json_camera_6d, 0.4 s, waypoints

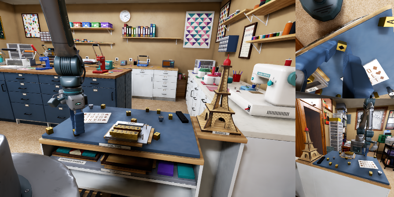R -280 122 603, -3 95 30, -61 -26 75, 21. Base. Camera 340, 3 -95 -30
{"arm": {"position": [-0.280, 0.122, 0.603], "rotation": [-0.789, 0.162, -0.593, -0.614, -0.255, 0.747], "gripper": 0.021}, "base": [0.000, 0.000, 0.000]}

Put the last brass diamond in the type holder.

{"arm": {"position": [-0.266, 0.083, 0.595], "rotation": [-0.820, 0.149, -0.553, -0.572, -0.262, 0.777], "gripper": 0.019}, "base": [0.000, 0.000, 0.000]}
